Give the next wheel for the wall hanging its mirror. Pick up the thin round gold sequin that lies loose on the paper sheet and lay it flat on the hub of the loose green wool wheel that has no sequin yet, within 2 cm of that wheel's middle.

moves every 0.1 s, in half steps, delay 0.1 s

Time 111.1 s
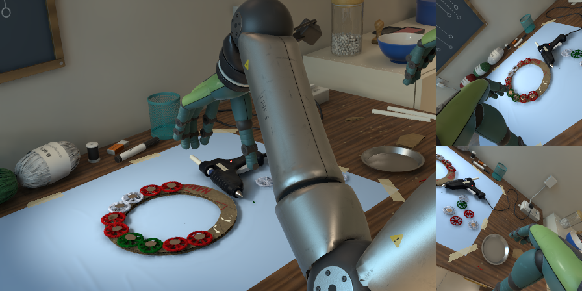C523 R596591519500600500438500578096t515488623i521606624m504606625r487607622l472604602e693568486 L496588450500600500563500422096t515512623i521394624m504394625r487393622l472396602e526587361

hold
Lm500502500
Li498500500m500519499r500511501l500502501
Li496500500m500544485r500542494l502524507
Li495500500m501555462r502564467l506554496
Lm502542456r503552448l507562468
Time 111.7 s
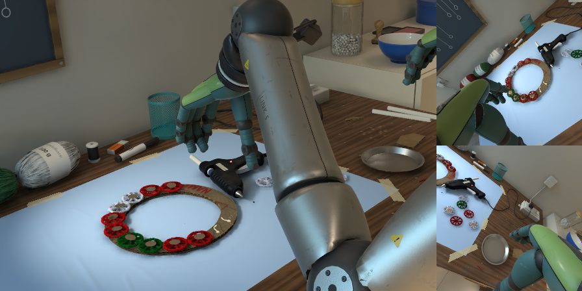C523 R596591519500600500438500578096t515488623i521606624m504606625r487607622l472604602e693568486 L497588450500600500563500422081t515512623i517394624m504438610r488436614l474422609e526587361

Li498500500m502518468r502525456l504538454
Ll502512463
Lm501501494r500500495l500500484
Li500501500m500501496r500499495l501500494
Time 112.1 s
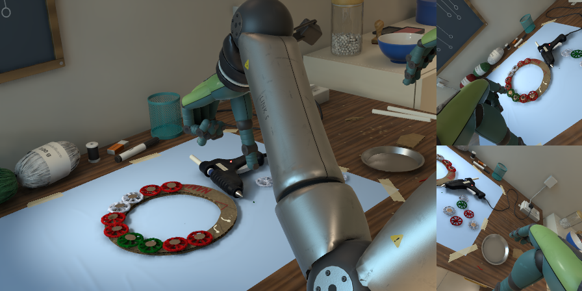C523 R596591519500600500438500578096t515488623i521606624m504606625r487607622l472604602e693568486 L497588450500600501563500422072t515512623i516395624m506456578r490461570l479461562e526587361

L505502504499502502500t500494501i500506501
L512508510499504504500t500489501i499511501m500500498
L520514518498504508500t500488501i499515498
L528518525495506511500t500489499i500514492
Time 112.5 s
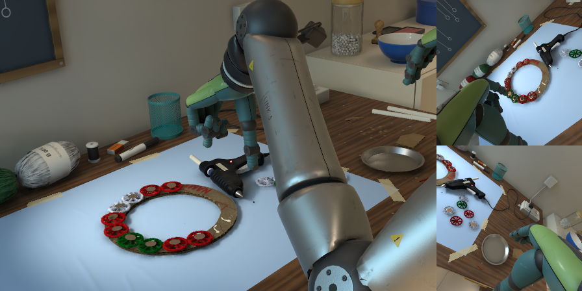C523 R596591519500600500438500578096t515488623i521606624m504606625r487607622l472604602e693568486 L499590452497600499561501421055t515502624i515407625m506457574r490460567l479461559e527587362

L535520529494508513500t500489493i500513485
L536524532493510515500t500487485i501511485
L538526532493510515500t500489484i501510491
L538526532494510513500t501491489i502510497
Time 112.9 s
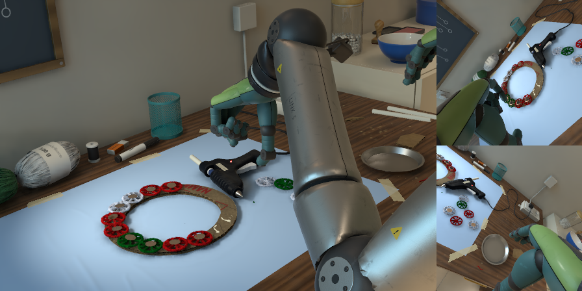C523 R596591519500600500438500578096t515488623i521606624m504606625r487607622l472604602e693568486 L505594458488599495556503417034t516488615i516422609m506456574r490460566l479461559e529588365

L537524530496510513500t501489495i501510500
L536526532495510515500t502490498i501505499
L534528531493510515500t501490499i500505500
L534528531493510515500t500497498i501506497m500500499r500500498l500500499
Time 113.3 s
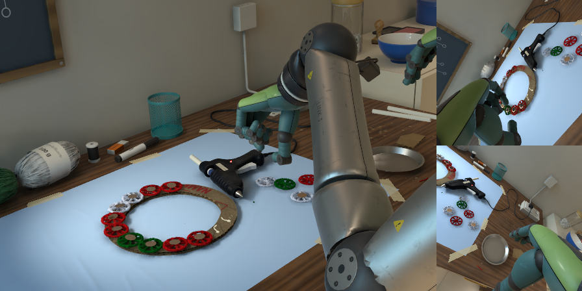C523 R596591519500600500438500578096t515488623i521606624m504606625r487607622l472604602e693568486 L514600465475597492548505413015t517475607i517432608m506457574r490460566l479461559e533590370

L535528529495510515500t499504500i500502500m499500500r500500499l500499500
L537530530496510513500t500501500
L535530529494510513500t501498501m500500501r500500501l500500501
L533532529493508515500t501496500
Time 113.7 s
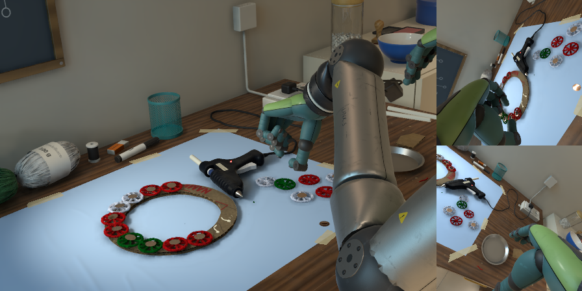C523 R596591519500600500438500578096t515488623i521606624m504606625r487607622l472604602e693568486 L521607472465593490541506409014t517475606i517435608m506457574r490460566l479461559e536591375

L534532527495510515500t500497499i500504499
L534534527496510513500t501490496i502511495m500500497r500499498l500500498
L532536526494510513500t500499500i500500501m500499500r500499500l501500500
L530536526493510515500i499496501m500500501
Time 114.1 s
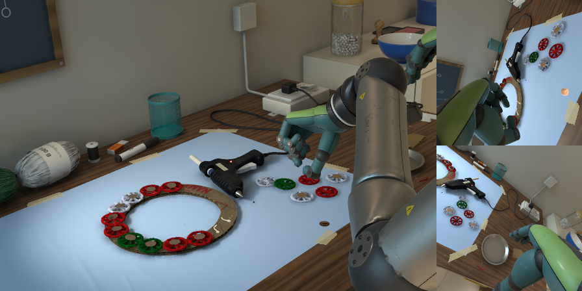C523 R596591519500600500438500578096t515488623i521606624m504606625r487607622l472604602e693568486 L528614478454588489534506406003t518467604i519441605m506457573r490460565l478461559e540592379

L529540523493510515500m500500502r500500501
L529542523496510513500
L527544521496510513500
L524546518493510515500e514500517
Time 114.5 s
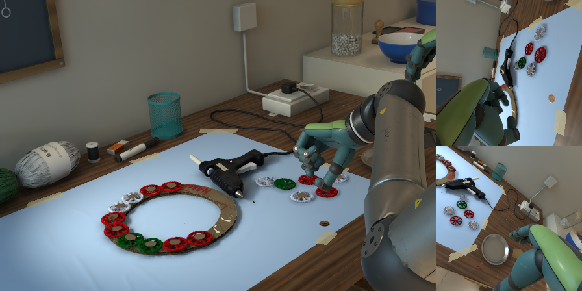C523 R596591519500600500438500578096t515488623i521606624m504606625r487607622l472604602e693568486 L533623483444582489526505404011t517471606i517435607m506457574r490460566l479461560e545594383

L520546517493508515500
L517546513496508513500
L514542510497508511500
L507538506495508509500
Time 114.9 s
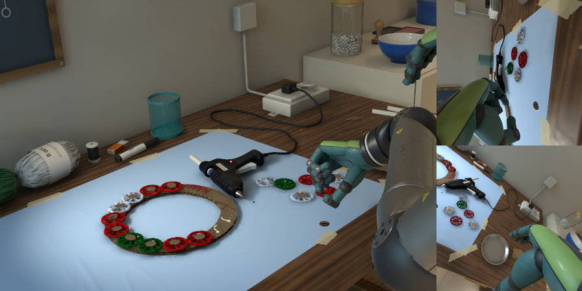C523 R596591519500600500438500578096t515488623i521606624m504606625r487607622l472604602e693568486 L537632486435575489520503402011t518471606i517435607m506457574r490460566l479461560e548594386

L503530503496506507500
L502522501498504506500
L502514501
hold
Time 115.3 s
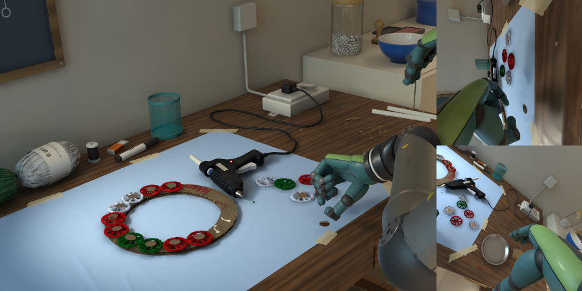C523 R596591519500600500438500578096t515488623i521606624m504606625r487607622l472604602e693568486 L537637487431572490517502401011t518471606i517435607m506457574r490460566l479461560e549595386

hold
L501500498
L501508498
L499516496
L501522496
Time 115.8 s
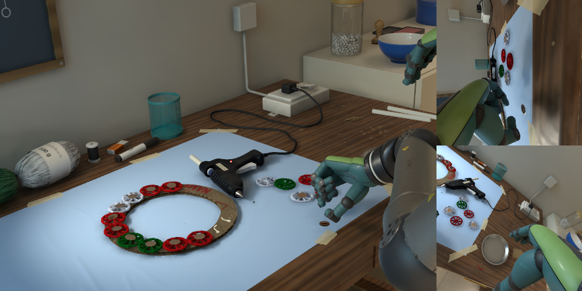C523 R596591519500600500438500578096t515488623i521606624m504606625r487607622l472604602e693568486 L537639486431572490517502401011t518471606i517435607m506457574r490460566l479461560e550595386

L501520496499500502500
L501516498
L500512500
L500510500
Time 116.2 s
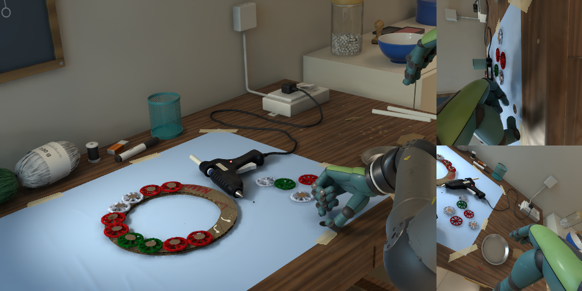C523 R596591519500600500438500578096t515488623i521606624m504606625r487607622l472604602e693568486 L537643486431571489517502401011t518471606i517435607m506457574r490460566l479461560e551595386

L500506500
hold
hold
Lt500495500i500505500
hold
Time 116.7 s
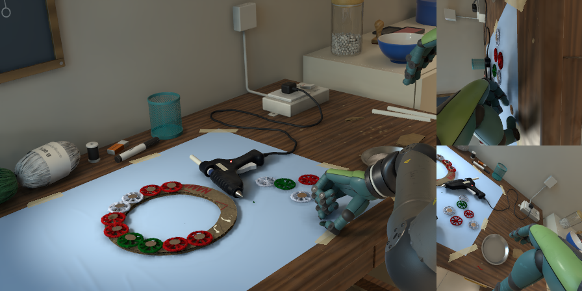C523 R596591519500600500438500578096t515488623i521606624m504606625r487607622l472604602e693568486 L537644486431572489517501401010t517471606i518435607m506457574r490460566l479461560e551596386

Li501505500
L500502500i501505500
hold
Lt501502500i500501500m500500499
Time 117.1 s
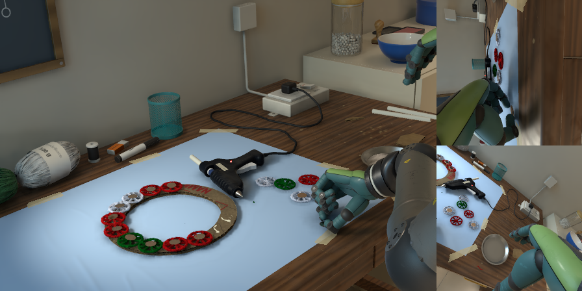C523 R596591519500600500438500578096t515488623i521606624m504606625r487607622l472604602e693568486 L537643486431572490517502401004t517467606i518440608m506457574r490460566l479461560e551596386

Lm500500498r500500498l500500498
Lt500499499i500502499m500500497r500500497
hold
Lt500499500m500500498l500499499
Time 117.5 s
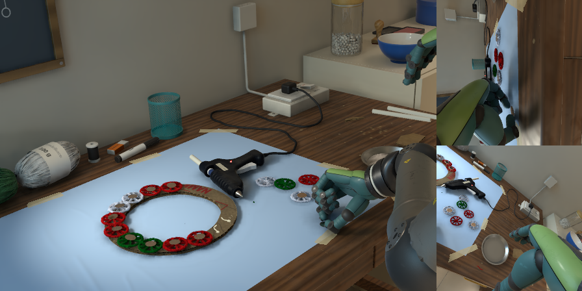C523 R596591519500600500438500578096t515488623i521606624m504606625r487607622l472604602e693568486 L537644486431572490517502401004t517468606i518440608m506457572r490460564l479461558e551596386

Lr500500499l500499499
L500496500
L498490499
L498486499
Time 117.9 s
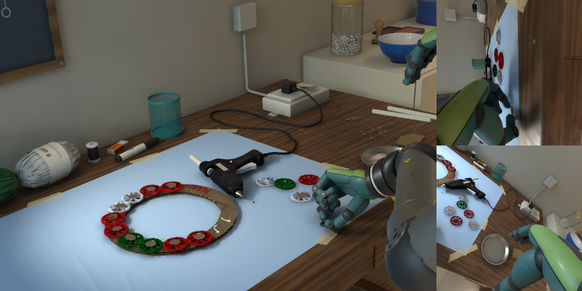C523 R596591519500600500438500578096t515488623i521606624m504606625r487607622l472604602e693568486 L537643486431572489517501401004t517468606i518440608m506457571r490460563l479460557e551595386

L500486500
L500488500
hold
hold
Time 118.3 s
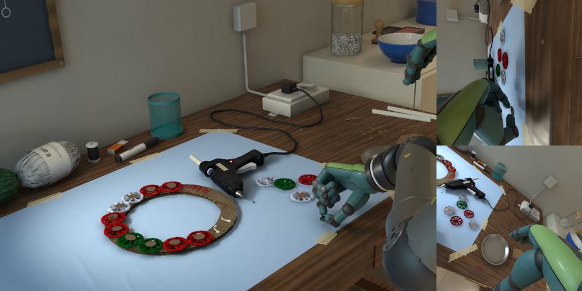C523 R596591519500600500438500578096t515488623i521606624m504606625r487607622l472604602e693568486 L537640486431572489517502401004t517468606i518440608m506457571r490460563l479460557e550595385

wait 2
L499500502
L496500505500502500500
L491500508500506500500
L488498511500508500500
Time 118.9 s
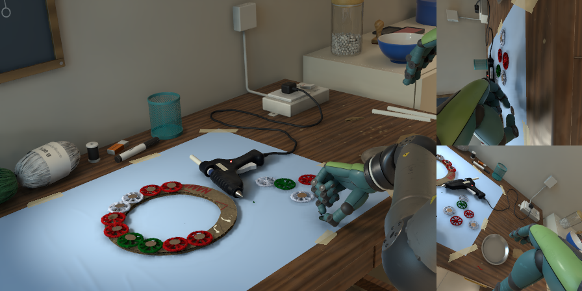C523 R596591519500600500438500578096t515488623i521606624m504606625r487607622l472604602e693568486 L536640487431571491515502401004t517468606i518440608m506457571r490460563l479460557e550595386

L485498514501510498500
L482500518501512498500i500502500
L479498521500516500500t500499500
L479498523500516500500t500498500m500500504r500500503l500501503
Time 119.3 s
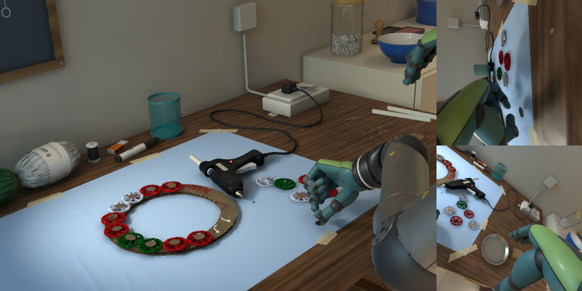C523 R596591519500600500438500578096t515488623i521606624m504606625r487607622l472604602e693568486 L533640491430572497505502400003t517467606i518442608m506457571r490460563l479460557e546593386

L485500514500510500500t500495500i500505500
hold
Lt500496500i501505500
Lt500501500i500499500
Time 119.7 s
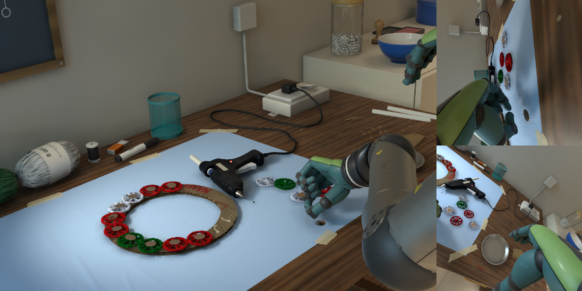C523 R596591519500600500438500578096t515488623i521606624m504606625r487607622l472604602e693568486 L531640493430572500501501400000t517462606i519447608m507457574r490460566l478461560e545592386

L501494498t500508501i499490500
L503484497500502500500t500509502i498488500
L509476490500506500500t500507501
L517474480500508500500t500503499
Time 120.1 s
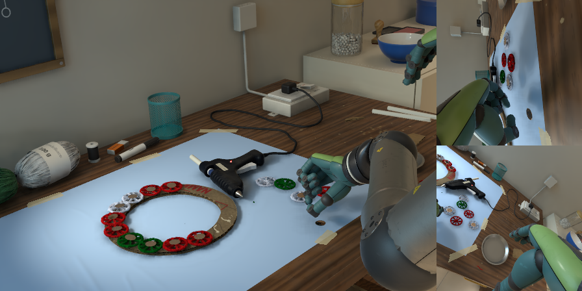C523 R596591519500600500438500578096t515488623i521606624m504606625r487607622l472604602e693568486 L532637492430572502499502400009t517470608i518436608m507457574r490460566l478461560e543592385

L521486477500508500500
L521504479500506500500
L515514486500504500500
L509516492
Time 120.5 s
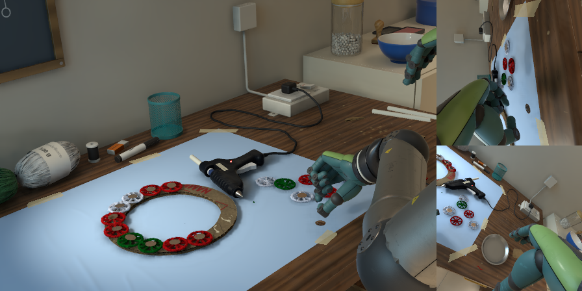C523 R596591519499600500438500578096t515488623i521606624m504606625r487607622l472604602e693568486 L536636488431572506494502400010t517471606i517435608m507457574r490460566l478461560e542593380

L503512497498502499500
hold
hold
L498508499
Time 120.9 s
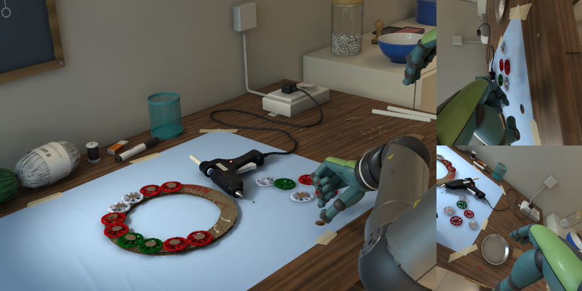C523 R596591519500600500438500578096t515488623i521606624m504606625r487607622l472604602e693568486 L536638487431572506493501400010t517471606i517435608m507457574r490460566l478461560e542594380

L496516501
L496520501502500501500
L498518499
L500516500
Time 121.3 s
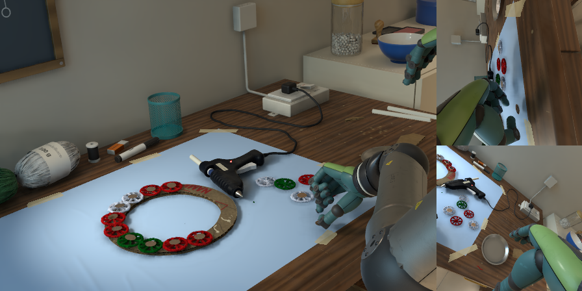C523 R596591519500600500438500578096t515488623i521606624m504606625r487607622l472604602e693568486 L535642487431572506493502400010t517471606i517435608m507457574r490460566l478461560e543594379

L500512500
L500510500
L500506500
hold
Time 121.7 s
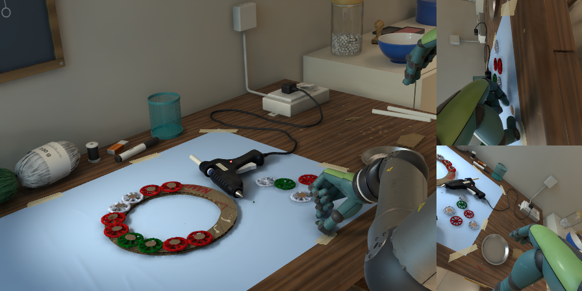C523 R596591519500600500438500578096t515488623i521606624m504606625r487607622l472604602e693568486 L535644487431572506493502400010t517471606i517435608m507457574r490460566l478461560e544595379

hold
Lt501495501i501505500
hold
Li501505500
Lt500498500i500505500
Li500505500
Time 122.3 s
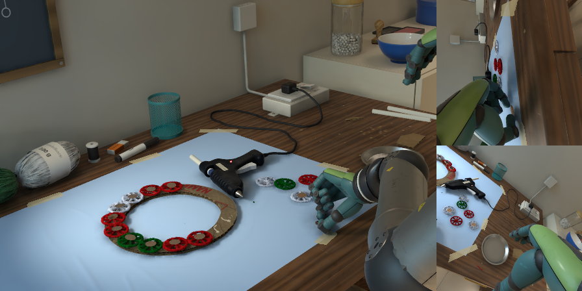C523 R596591519500600500438500578096t515488623i521606624m504606625r487607622l472604602e693568486 L536643487431572506493502400004t517467607i518439608m507457574r490460566l478461560e544595379

L498502499t500502499i500502499m500500499
Lm500500498r500500498l501500498
Lt501498499i501503499m500500497
Lr500500497
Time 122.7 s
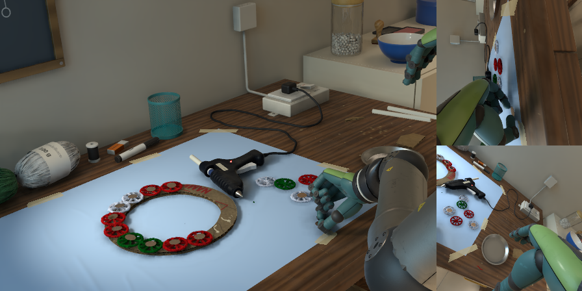C523 R596591519500600500438500578096t515488623i521606624m504606625r487607622l472604602e693568486 L535643487431572506493502400005t517469606i518441608m507457573r490460565l479461558e544595379

Lm500500498l500499498
Lt500498499i500503499
L500498500
L498490499
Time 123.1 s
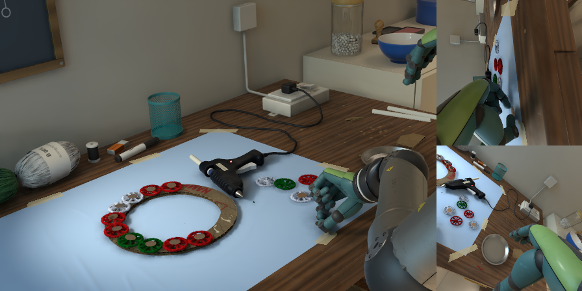C523 R596591519500600500438500578096t515488623i521606624m504606625r487607622l472604602e693568486 L536643487431572506493502400004t517468607i518441609m507457571r490460563l479460556e544595379

L498484499
L500484500
L499488502
L499494502
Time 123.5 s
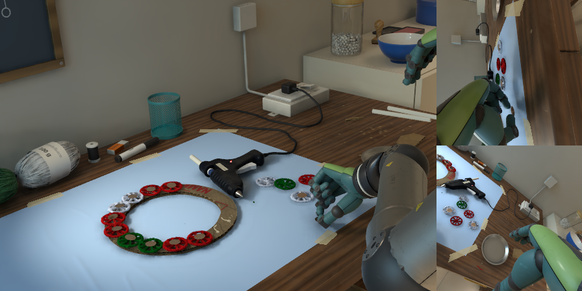C523 R596591519500600500438500578096t515488623i521606624m504606625r487607622l472604602e693568486 L535640487431572506493502400004t517468607i518441609m507457571r490460563l479460556e543594379

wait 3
L499500502
L497500503
L494498507501502498500
L491498510501506498500
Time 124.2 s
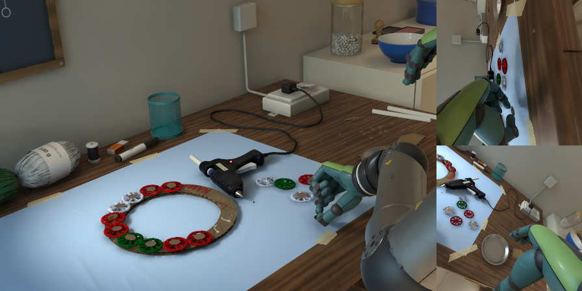C523 R596591519500600500438500578096t515488623i521606624m504606625r487607622l472604602e693568486 L535640488431572506493502400004t517468607i518441609m507457571r490460563l479460556e543594380

L488500513500508500500
L485500514500508500500
L485500516500508500500
L483498520500510500500
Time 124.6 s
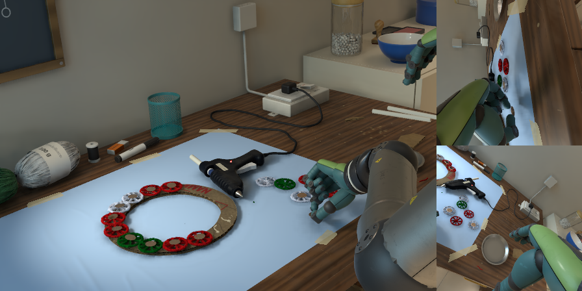C523 R596591519500600500438500578096t515488623i521606624m504606625r487607622l472604602e693568486 L532640491432572510487502401004t517468607i518441609m507457571r490460563l479460556e541592381

L483498522500510500500
L481498521500510500500t500499500
L483498522500510500500t500499500i500501500
L487500517500508500500t500496500i500504500m500500504r500500503l500501503
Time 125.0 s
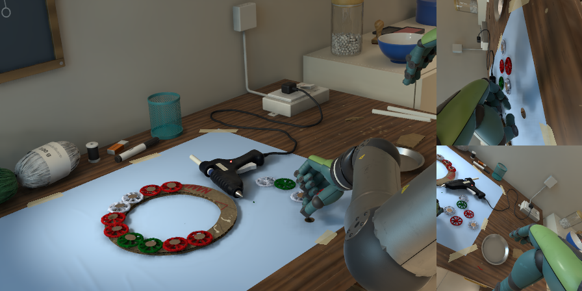C523 R596591519500600500438500578096t515488623i521606624m504606625r487607622l472604602e693568486 L529640495432572515481502402001t517466606i519444607m507457571r490460563l479460556e539590383

L493500508t500495500
L498498501500502500500i500505500r500500503
Lt500497500i500503500
Lt500497500
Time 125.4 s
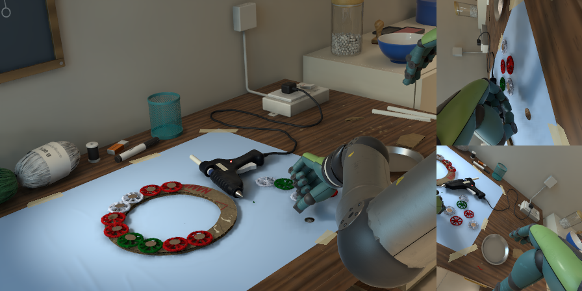C523 R596591519500600500438500578096t515488623i521606624m504606625r487607622l472604602e693568486 L527639497433572517477502403000t517462606i519448608m507457574r490460566l478461559e537588384

L500500500t500500501i500496500
L501492498500504500500t500506501i499491500
L501484496500508500500t500510500i498488500
L508478488500514500500
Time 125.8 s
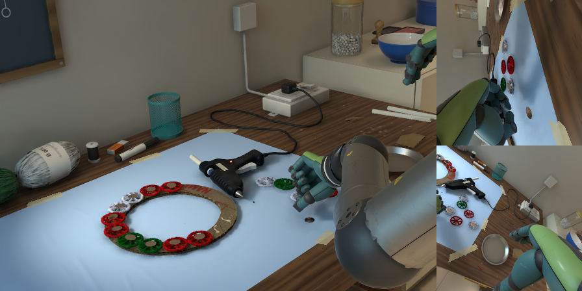C523 R596591519500600500438500578096t515488623i521606624m504606625r487607622l472604602e693568486 L527638497433572519475502403000t517464607i519442608m507457574r490460566l478461559e537588384

L516476476500520500500i499495500
L519490470500520500500
L518508474498518499500t500501500
L511518485498514499500
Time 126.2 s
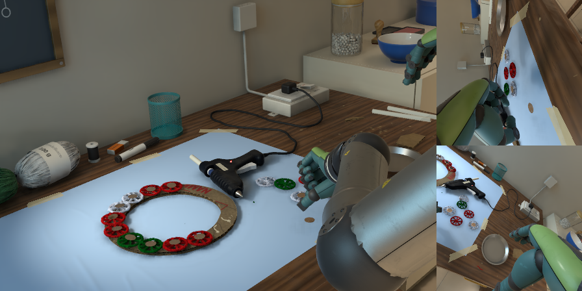C523 R596591519499600500438500578096t515488623i521606624m504606625r487607622l472604602e693568486 L531635492436572528461501408010t517471607i517435608m507457574r490460566l478461559e530586376

L504516493501510498500
L501512496
hold
L500502500500500500500
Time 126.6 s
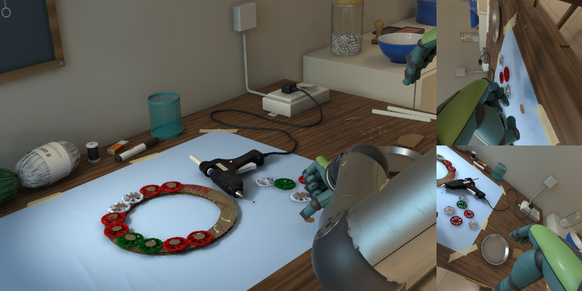C523 R596591519500600500438500578096t515488623i521606624m504606625r487607622l472604602e693568486 L532638491438572531457502410010t517471607i517435608m507457574r490460566l478461559e529586374

hold
hold
L500504500
L498510499
L498516499
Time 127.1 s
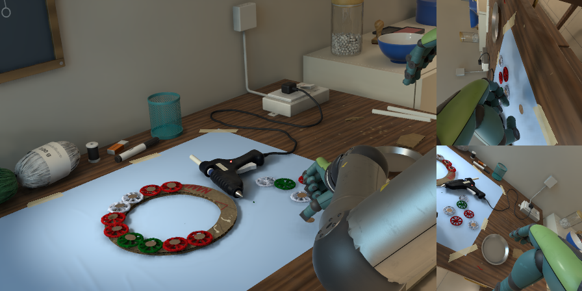C523 R596591519500600500438500578096t515488623i521606624m504606625r487607622l472604602e693568486 L532639491438572531456502410010t517471607i517435608m507457574r490460566l478461559e530586374

L498518499
L498516499499500502500
L500512500
L502510501
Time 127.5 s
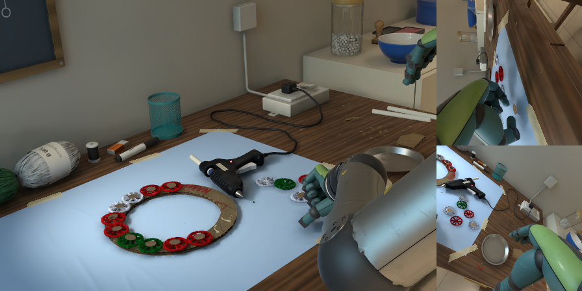C523 R596591519500600500438500578096t515488623i521606624m504606625r487607622l472604602e693568486 L531642491438572531456501410010t517471607i517435608m507457574r490460566l478461559e531588375

L500506500
L500504500
hold
hold
L498496499
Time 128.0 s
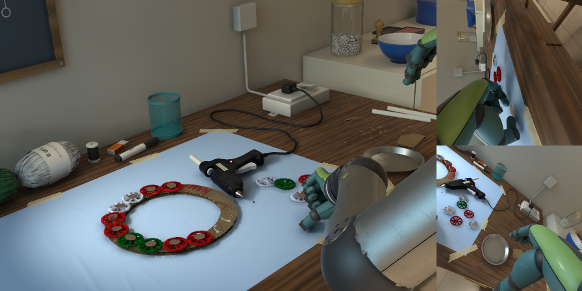C523 R596591519500600500438500578096t515488623i521606624m504606625r487607622l472604602e693568486 L531643491438572531457501410010t517471606i517435608m507457574r490460566l478461559e532588375

L498494499
L498494501
hold
L500504500
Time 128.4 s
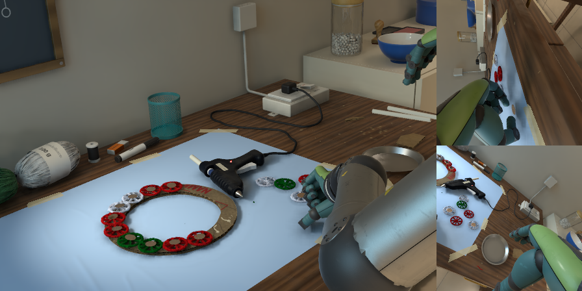C523 R596591519500600500438500578096t515488623i521606624m504606625r487607622l472604602e693568486 L531642491437572531456501410010t517471606i517435608m507457574r490460566l478461559e531588375

L500508500
hold
hold
Lt500497500i500503500
Lt501495500i501505500
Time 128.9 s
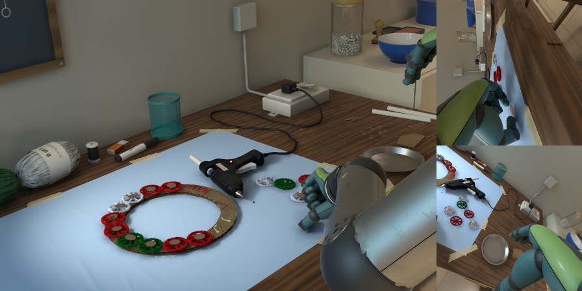C523 R596591519500600500438500578096t515488623i521606624m504606625r487607622l472604602e693568486 L531643491438572531456501410009t517471606i518436608m507457574r490460566l478461559e531588375

Li501505500
Lt500497500i500505500
Li501505500
Lt500502499i500502499m500500499r500500499
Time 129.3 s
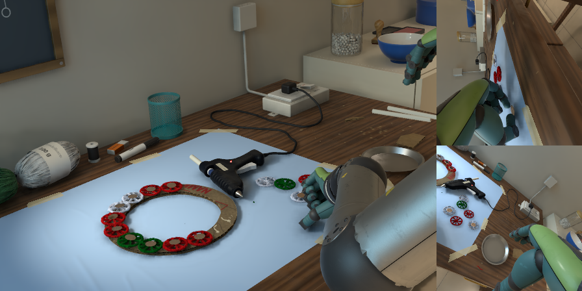C523 R596591519500600500438500578096t515488623i521606624m504606625r487607622l472604602e693568486 L531643491438572531456501410004t517467607i518440609m507457574r490460566l478461559e532588375

Lt500501499m500500498r500500498l501500499
Lt500498498i500503498m500500497r500500497l501500498
Lt500497499
Lt500498500m500500498l500499498
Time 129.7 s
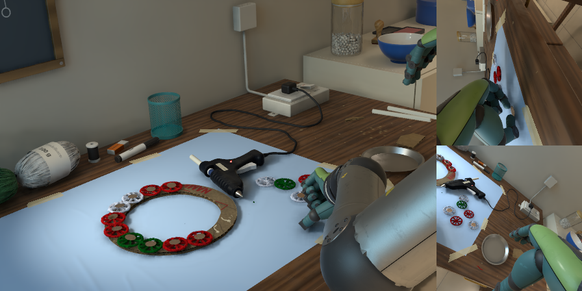C523 R596591519500600500438500578096t515488623i521606624m504606625r487607622l472604602e693568486 L531643491438572531457501410004t517468606i518441608m507457572r490460564l479461558e531588375

Lr500499499
L500500500
L500494500
L500486500
